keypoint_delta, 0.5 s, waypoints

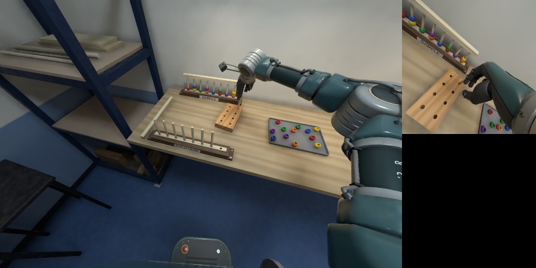R 190 387 583, 1 100 0, 27 0 96, 13, tips 15 33 124, 24 61 125, 6 61 125, -10 40 66, -22 39 60. Base. Camera 1417, 0 76 65, 100 0 0

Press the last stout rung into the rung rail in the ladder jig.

R527503543498501498501500506t500500500i500500500m500500500r500500500l500500500 B500500500
